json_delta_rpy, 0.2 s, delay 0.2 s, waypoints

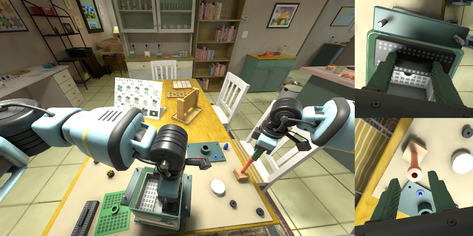R 431 -352 204, 0 0 -100, -71 71 0, 40. L 328 -6 211, 0 0 -100, -97 24 0, 49. Base. Camera 173 -7 617, 78 -7 -62, -9 -100 0

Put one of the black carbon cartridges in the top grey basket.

{"right": {"position": {"x": -0.1, "y": 0.0, "z": -0.1}}, "left": {"position": {"x": 0.1, "y": 1.1, "z": -17.5}, "grip": 0.35}, "base": {"forward": -0.4, "left": -0.4, "turn_left": 0.0}}
